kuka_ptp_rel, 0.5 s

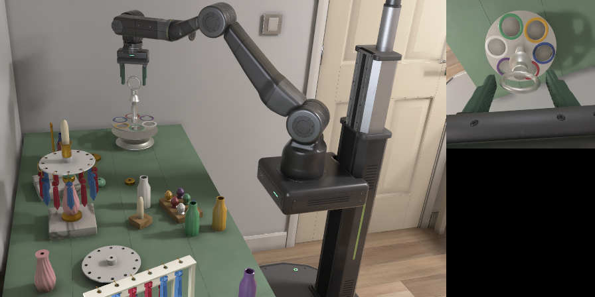R joints 40 57 35 0 88 67, 549 -496 259, 0 0 -100, 95 -30 0, 68. Torso joints 449. Base. Camera 785 1353 867, -28 -86 -43, -96 29 6

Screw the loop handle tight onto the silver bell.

PTP_REL {A1 -0.04, A2 0.05, A3 -0.20, A4 -0.07, A5 0.23, A6 -48.03}
GRIP(21.7)
